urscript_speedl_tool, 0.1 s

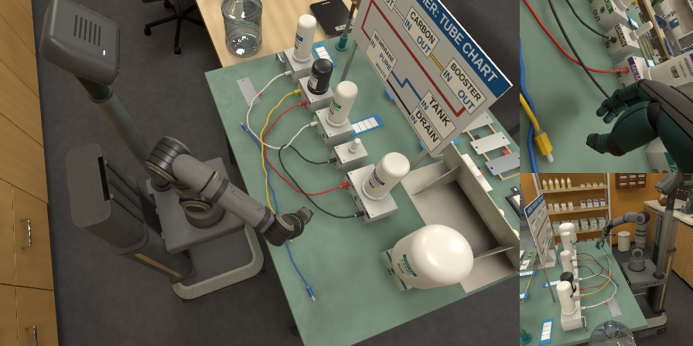R 126 957 259, 9 99 -11, 69 2 73, 24, tips 13 21 104, 20 58 105, 6 58 105. Base. Camera 1043, 0 91 41, 100 0 0

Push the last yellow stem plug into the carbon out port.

speedl(in_tool([0.034, -0.056, 0.052, -0.11, -0.04, 0.43]), a=5)
rq_move(178)
set_thumb([0.000, 0.000, 0.000])
set_index([0.000, 0.000, 0.000])
set_middle([0.000, 0.000, 0.000])
set_base([0.000, 0.000, 0.00])
